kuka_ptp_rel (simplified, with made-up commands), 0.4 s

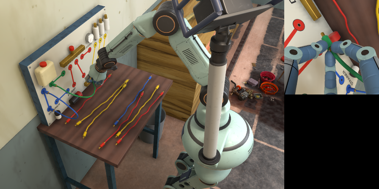R joints -11 24 107 -46 18 -64, 585 61 992, 51 -11 -85, -35 88 -33, 7, tips 0 -16 148, 9 2 145, -9 2 145. Torso joints 289. Base. Camera -132 911 1948, 32 -64 -70, -89 -45 1

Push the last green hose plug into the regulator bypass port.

PTP_REL {A1 5.39, A2 -3.81, A3 8.80, A4 2.62, A5 -30.12, A6 -14.40}
GRIP(0.0)
SET_thumb({thumb_x 0.0, thumb_y 2.6, thumb_z -3.1})
